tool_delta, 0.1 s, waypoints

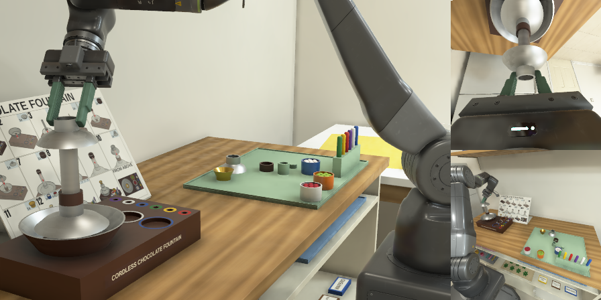R -258 179 963, -9 76 -64, 99 0 -13, 38. Base. Camera 1296, 0 23 97, 100 0 0

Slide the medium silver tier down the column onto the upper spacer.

R508500509500501500492 B500500500
